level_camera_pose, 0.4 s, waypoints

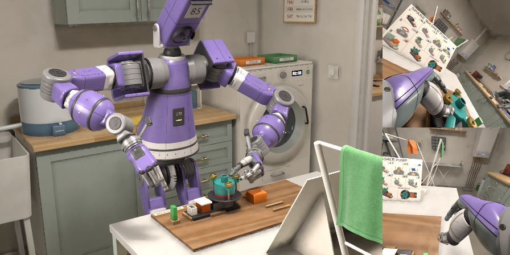R -97 500 1324, 46 88 12, 26 0 -97, 20, tips 15 23 125, 15 71 126, 7 43 74, -10 41 65. L 141 548 1513, -78 28 -57, -59 0 81, 19, tips 15 -23 124, 15 -71 125, 6 -44 74, -10 -41 66. Base. Camera 665, -1 24 97, 100 3 0
R476625581546588512526500403020t500500500i500500500m500500500r500500500 L535637628422528443441500581019t500500500i500500500m500500500r500500500 B500500500

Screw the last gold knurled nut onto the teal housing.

R476625581546588512526500403019t500501500i500499500 L535637628422528443441500581010t500494500i500508500r500500499
